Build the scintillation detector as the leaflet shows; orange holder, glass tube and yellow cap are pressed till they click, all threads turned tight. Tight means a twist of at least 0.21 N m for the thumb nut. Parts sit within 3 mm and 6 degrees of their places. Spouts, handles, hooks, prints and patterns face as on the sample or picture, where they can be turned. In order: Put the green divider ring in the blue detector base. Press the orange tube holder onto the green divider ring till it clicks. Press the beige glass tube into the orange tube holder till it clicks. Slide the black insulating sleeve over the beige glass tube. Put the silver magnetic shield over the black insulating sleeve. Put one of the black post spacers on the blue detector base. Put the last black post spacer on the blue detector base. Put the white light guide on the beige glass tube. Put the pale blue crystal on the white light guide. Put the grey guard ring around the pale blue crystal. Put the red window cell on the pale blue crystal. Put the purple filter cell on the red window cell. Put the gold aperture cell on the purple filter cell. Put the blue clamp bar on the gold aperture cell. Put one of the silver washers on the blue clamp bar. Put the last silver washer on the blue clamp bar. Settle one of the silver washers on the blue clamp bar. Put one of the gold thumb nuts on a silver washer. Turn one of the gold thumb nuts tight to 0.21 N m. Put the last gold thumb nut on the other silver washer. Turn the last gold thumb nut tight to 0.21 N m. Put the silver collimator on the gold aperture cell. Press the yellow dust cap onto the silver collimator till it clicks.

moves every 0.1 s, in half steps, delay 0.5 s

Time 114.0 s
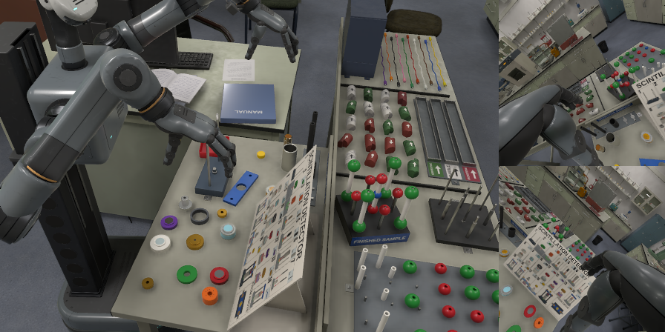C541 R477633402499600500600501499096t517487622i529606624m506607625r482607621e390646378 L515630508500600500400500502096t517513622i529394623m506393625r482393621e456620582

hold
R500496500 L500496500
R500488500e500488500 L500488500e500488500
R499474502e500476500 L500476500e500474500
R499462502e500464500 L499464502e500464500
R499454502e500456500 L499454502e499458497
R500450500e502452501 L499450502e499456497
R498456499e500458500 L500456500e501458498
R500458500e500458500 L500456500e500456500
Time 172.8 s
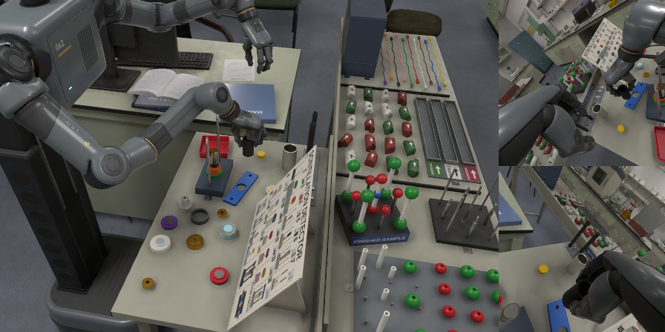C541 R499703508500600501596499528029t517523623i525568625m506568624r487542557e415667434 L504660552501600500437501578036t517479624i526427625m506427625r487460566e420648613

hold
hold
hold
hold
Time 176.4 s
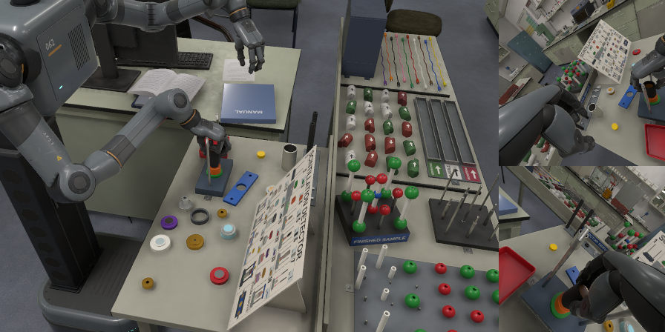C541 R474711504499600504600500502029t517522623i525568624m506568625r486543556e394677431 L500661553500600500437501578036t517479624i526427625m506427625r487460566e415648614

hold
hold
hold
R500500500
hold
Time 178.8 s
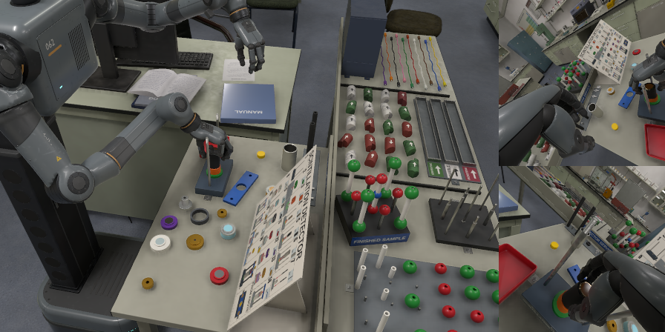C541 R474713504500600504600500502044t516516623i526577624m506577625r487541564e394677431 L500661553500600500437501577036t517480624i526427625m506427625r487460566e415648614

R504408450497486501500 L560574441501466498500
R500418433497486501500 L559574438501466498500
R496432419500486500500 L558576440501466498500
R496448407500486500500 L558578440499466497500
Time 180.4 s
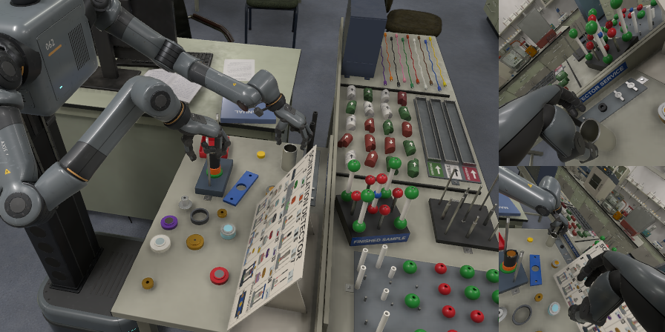C541 R474667447500600501594500534044t516516623i526577624m506577625r487541566e384664401 L536711517500600500402501519061t517492624i527415625m506414625r487460566e436663570

R495486411500490500500
R497490434498494499500
R497494460497496501500
R498496484
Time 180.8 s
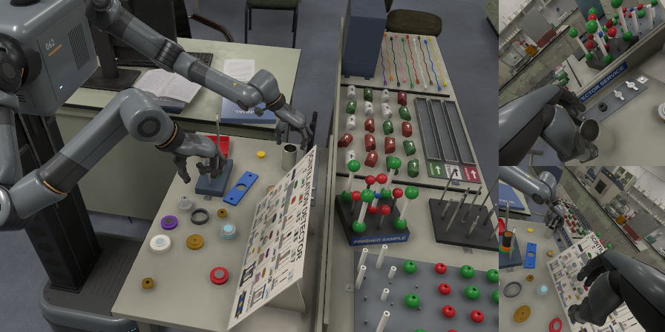C541 R473663424500600501590500543044t516516623i526577624m506577625r487541566e377660394 L536711518500600500402500519061t517492624i527415625m506414625r487460566e436663570

hold
hold
L500502500
L500506500
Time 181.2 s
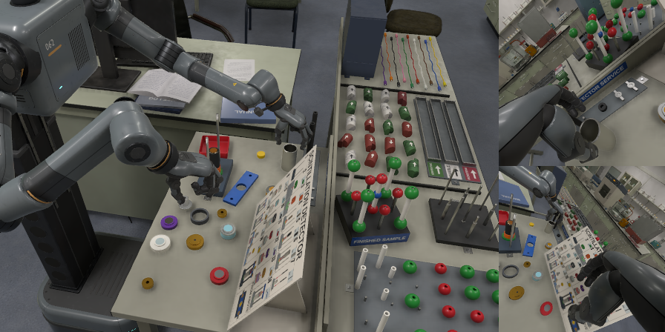C541 R472661407500600500587500549044t516516623i526577624m506577625r487541566e374656390 L536711517500600500402500519061t517492624i527415625m506414625r487460566e436663570

L500514500
L500526500
L500536500
L498536499
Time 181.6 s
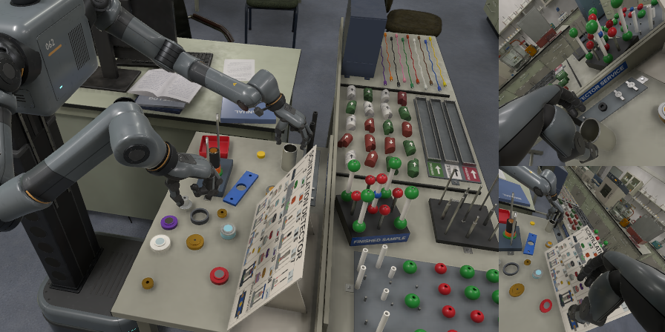C541 R472660406500600500587500549044t516516623i526577624m506577625r487541566e374655390 L536711518500600500402500519061t517492624i527415625m506414625r487460566e436663570

L499532502
L499518502
hold
hold
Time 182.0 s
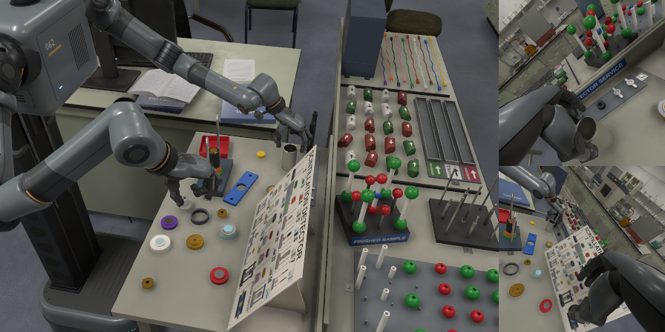C541 R472660406500600500587500549044t516516623i526577624m506577625r487541566e374655390 L536715518500600500402500519061t517492624i527415625m506414625r487460566e435663569

Lt500497500i500501500m500503500
Lt500495500i500504500m500505500
Lm500505500
R500500500 Lt500496500i500503500m500505500
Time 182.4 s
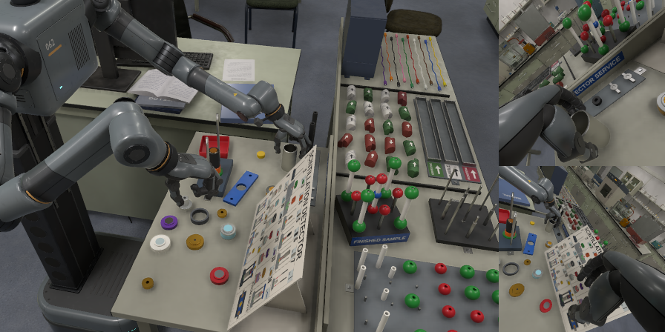C541 R472660406500600500587500549044t516516623i526577624m506577625r487541566e374655390 L536721518500600500402500519061t517492624i527415625m506414625r487460566e435664568

Lt500496500i500505500m500505500
Lt500496500m500505500
Lt500496500i500505500m500505500
Lt500496500i499506500m500505500
Lt500501500i499506500m500502500
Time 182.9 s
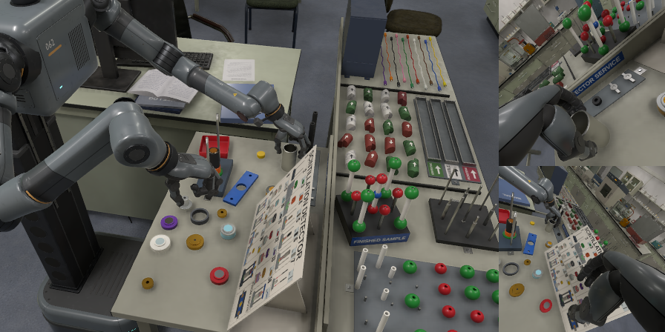C541 R472660406500600500587500549044t516516623i526577624m506577625r487541566e374655390 L536721518500600500402500519053t517488624i527418625m506419625r487460566e435664568

Lt500499500i500502500
Lt500492499i500503499m500503499r500500499
Lt501485498i500505499m500506499r500500497
L498496499t501482497i499508498m500507498
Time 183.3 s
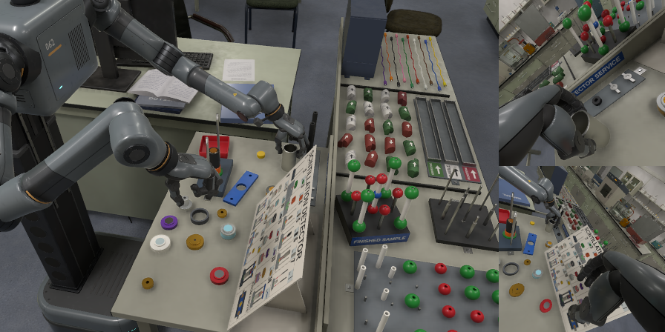C541 R472660406500600500587500549044t516516623i526577624m506577625r487541566e374655390 L536721518500600500402500519045t517485624i526423625m506425625r487460566e435664568

L497478498r500500497
L491456496t502483497i499510498m500509497r500500497
L466436490499502497500
L439430484500504500500r500500497
L419434478m500508498
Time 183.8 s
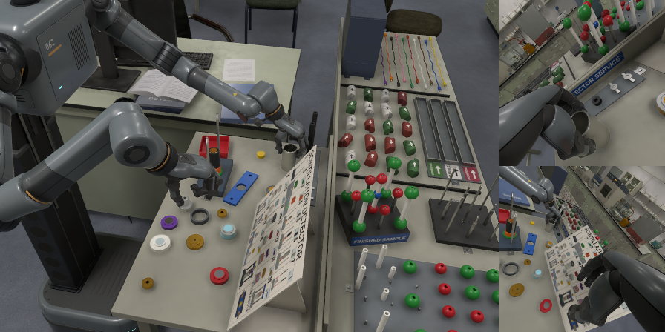C541 R472660406500600500587500549044t516516623i526577624m506577625r487541566e374655390 L536721518500600500402500519042t516484624i526425625m506426625r487460564e435664568

L413438477500504500500r500499497e467516536
L409446475500504500500e468514534
L408448474499504502500
L406450475501504503500r500499498
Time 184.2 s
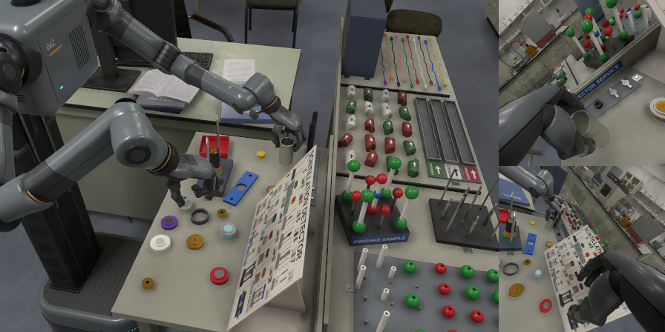C541 R472661406500600500587501549044t516516623i526577624m506577625r487541566e374655390 L531711516501600500402501520041t517483624i526426625m506426624r487460561e433665571

L406450475502506501500
L405452474
L405454474501504503500
L405462474501506503500
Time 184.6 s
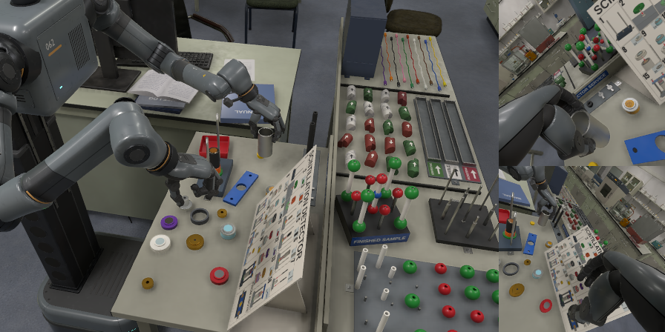C541 R472660406500600500587500549044t516516623i526577624m506577625r487541566e374655390 L513699511501600499402501522041t517483624i526426625m506426624r487459558e426669579

L408474476499506502500
L430498483
L454518490501502503500
L480518494
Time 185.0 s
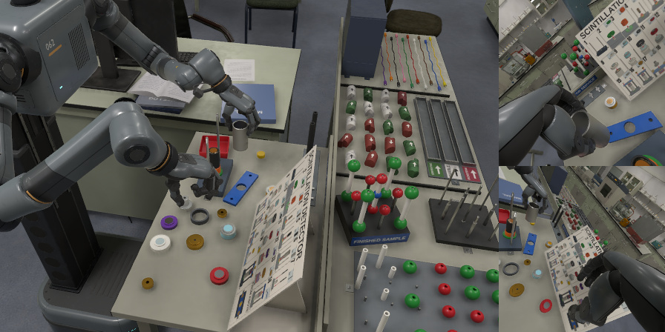C541 R472660406500600500587500549044t516516623i526577624m506577625r487541566e374655390 L493689507501600500403501525041t517483624i526426625m506426624r486458556e420672582

hold
L500500500
hold
hold
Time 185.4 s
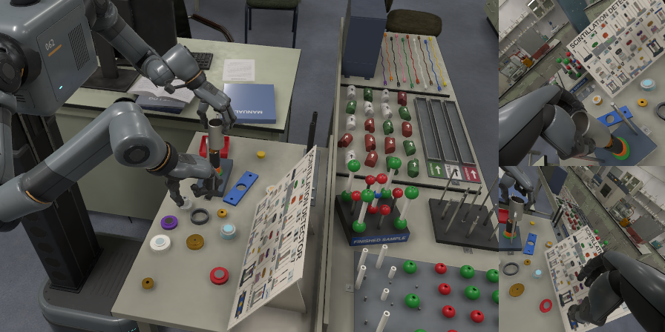C541 R472660406500600500587500549044t516516623i526577624m506577625r487541566e374655390 L476686503501600499404501528041t517483624i526426625m506426624r486458556e414675583

L499502502
L499508502
L499512502501500498500
L500510500
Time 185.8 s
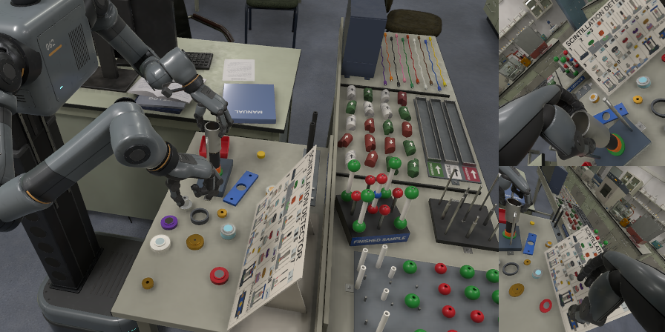C541 R472660406500600500587500549044t516516623i526577624m506577625r487541566e374655390 L475688502500600500404500528041t517483624i526426625m506426624r486458556e412676583

L500510500
L500512500
L499520502e496498509
L499530502
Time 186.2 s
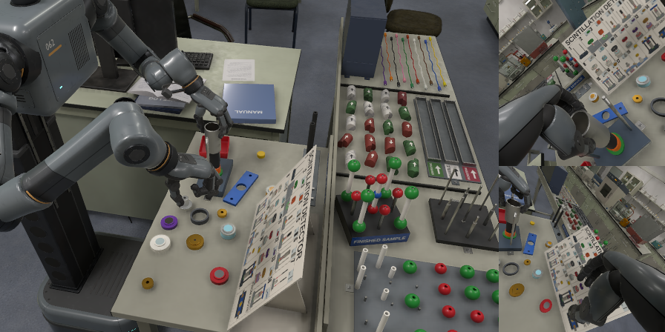C541 R472660406500600500587500549044t516516623i526577624m506577625r487541566e374655390 L474689503500600500404500528041t517483624i526426625m506426624r486458556e412676584

L498544499
L498554499
L500558500
L499556502
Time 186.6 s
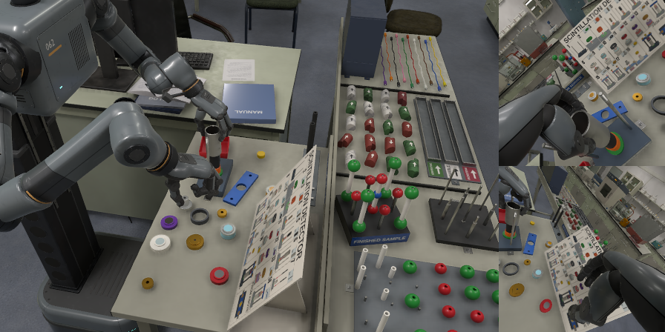C541 R472660406500600500587500549044t516516623i526577624m506577625r487541566e374655390 L475692503500600500404500528041t517483624i526426625m506426624r486458556e411676584

L499546502
L499532502
L498516499
L498504499
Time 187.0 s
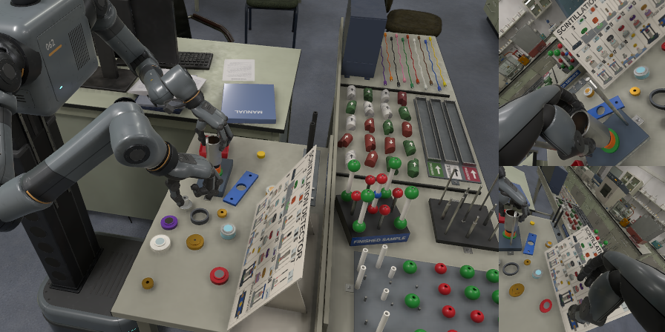C541 R472660406500600500587500549044t516516623i526577624m506577625r487541566e374655390 L475702503500600500404500528041t517483624i526426625m506426624r486458556e408677586

hold
hold
L500498500
hold
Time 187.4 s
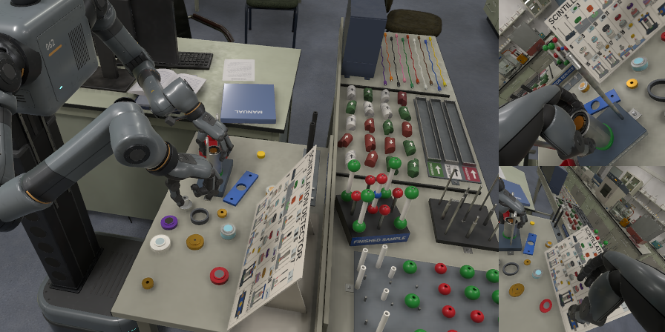C541 R472660406500600500587500549044t516516623i526577624m506577625r487541566e374655390 L475711503500600500404500528041t517483624i526426625m506427624r486458556e405678587

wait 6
Lt501484497r500499500
Lt500492499i500504499m500504499
Lt500501500i500499500m500499500r500501500
Lr500501500
Lt500501500i500498500m500498500
Lt500502500i500498500m500498500
Lt500503500i500497500m500497500
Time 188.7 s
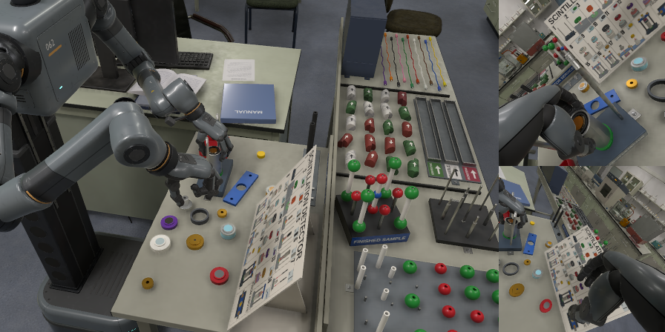C541 R472660406500600500587500549044t516516623i526577624m506577625r487541566e374655390 L474711503500600500404500528041t517483624i526426625m506427624r486457556e405678586

Lt500506500i501494500m500493500r500501504
Lt500503500r500501505
Lr500501505
Lr500501506
L500488500r500501505
L500466500r500500504
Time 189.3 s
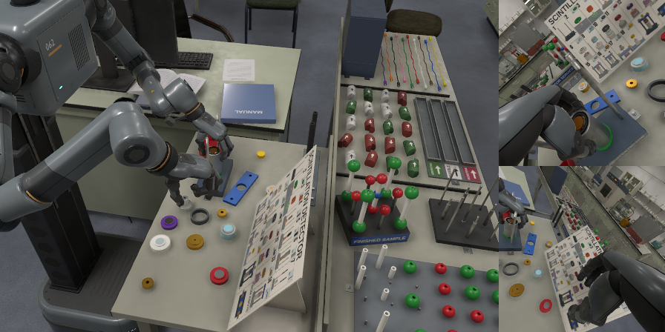C541 R472660406500600500587500549044t516516623i526577624m506577625r487541566e374655390 L474711502500600500404500528048t517486624i526422625m506423625r487458556e405678586

L518444502500502500500
L546432503500506500500t500499500i500501500m500501500
L574440510500508500500t500494500i499506500m500506500
L595458519499510502500t500488500i499512500m500512500
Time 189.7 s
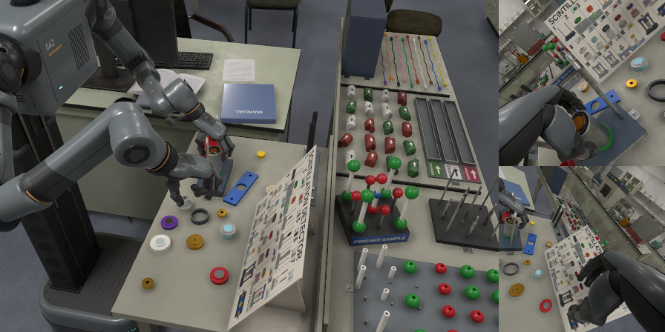C541 R472660406500600500587500549044t516516623i526577624m506577625r487541566e374655390 L474711502500600500404500528056t516490624i527417625m506417625r487460562e405678586

L605472525499510502500t500488500i499512500m500512500
L605478530500510500500t500498500i500501500m500501500
L604480534501512498500t501493499i500503499m500503499r500500499
L603480536499512497500t500498500i500502500m500502500r500500501
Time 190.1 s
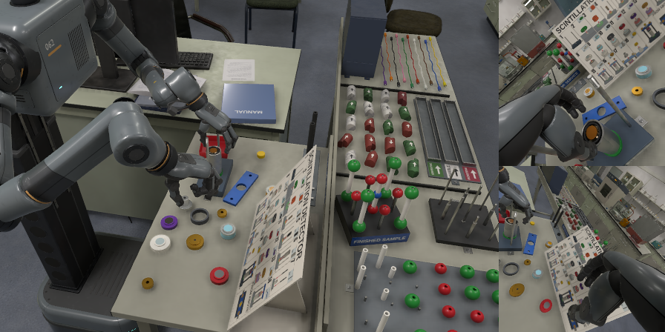C541 R471660406500600500587500549044t516516623i526577624m506577625r487541566e374655390 L479701503501600500405501530056t516489624i527417625m506417625r487460566e410676585

L605482537498510499500i500504500m500503500r500501500
L605486537500510500500t501493499i500506500m500505499r500500498
L605488537500512500500t500498500i500501500m500501500r500499500
L605488537499512497500t500501500i500499500r500500501
